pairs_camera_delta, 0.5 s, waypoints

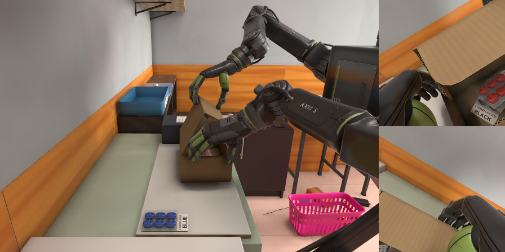R 53 -69 748, -21 97 13, -97 -20 -11, 54, tips 15 13 124, 21 81 125, 4 82 125, -12 82 122, -27 83 109. L 55 79 644, -18 83 52, 98 19 3, 69, tips 15 -5 125, 22 -90 125, 4 -89 125, -13 -90 121, -27 -92 108. Base. Camera 384, 1 -94 -34

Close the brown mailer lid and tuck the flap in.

R: position x=+10 y=+51 z=+18 rotation rx=-0.7 ry=-4.0 rz=+10.4 grip=-1 thumb thumb_x=+0 thumb_y=+0 thumb_z=+1 index index_x=+0 index_y=-1 index_z=+1 middle middle_x=+0 middle_y=-1 middle_z=+0 ring ring_x=+0 ring_y=+0 ring_z=+0 little little_x=+0 little_y=-1 little_z=+0 | L: position x=+0 y=+5 z=+1 rotation rx=-0.3 ry=+0.4 rz=-1.0 grip=-1 thumb thumb_x=+1 thumb_y=+0 thumb_z=+0 index index_x=+0 index_y=+2 index_z=+1 middle middle_x=+0 middle_y=+0 middle_z=+0 ring ring_x=+0 ring_y=+1 ring_z=+0 little little_x=+0 little_y=+0 little_z=+0 | base forward=+0 left=+0 turn_left=+0.0
